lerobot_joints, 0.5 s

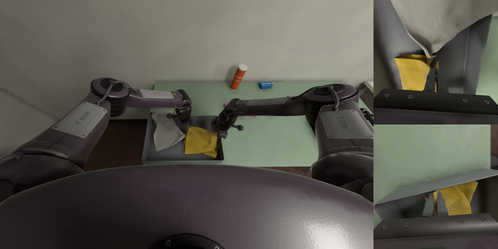R joints 75 34 -124 84 -47 -8 59, 440 -208 103, 0 0 -100, -99 16 0, 5. L joints 74 3 -120 62 -52 1 54, 480 2 120, -1 -7 -100, 99 -15 0, 3. Torso joints 940. Base. Head 0 62. Camera 122 -1 851, 47 0 -89, 0 -100 0
{"right_j1.pos": 75.1, "right_j2.pos": 34.0, "right_j3.pos": -123.6, "right_j4.pos": 83.7, "right_j5.pos": -47.1, "right_j6.pos": -8.3, "right_j7.pos": 59.3, "right_grip.pos": 5, "left_j1.pos": 73.7, "left_j2.pos": 3.3, "left_j3.pos": -119.5, "left_j4.pos": 62.3, "left_j5.pos": -52.4, "left_j6.pos": 1.1, "left_j7.pos": 54.1, "left_grip.pos": 3, "t1.pos": 939.5, "forward.pos": 0.0, "left.pos": 0.0, "turn_left.pos": 0.0, "pan.pos": 0.0, "tilt.pos": 62.0}

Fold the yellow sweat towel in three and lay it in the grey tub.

{"right_j1.pos": 75.2, "right_j2.pos": 32.8, "right_j3.pos": -123.3, "right_j4.pos": 81.6, "right_j5.pos": -48.2, "right_j6.pos": -6.1, "right_j7.pos": 58.6, "right_grip.pos": 1, "left_j1.pos": 73.6, "left_j2.pos": 3.3, "left_j3.pos": -119.3, "left_j4.pos": 61.5, "left_j5.pos": -52.9, "left_j6.pos": 1.9, "left_j7.pos": 54.0, "left_grip.pos": 0, "t1.pos": 939.5, "forward.pos": 0.1, "left.pos": 0.0, "turn_left.pos": 0.0, "pan.pos": 0.0, "tilt.pos": 62.0}
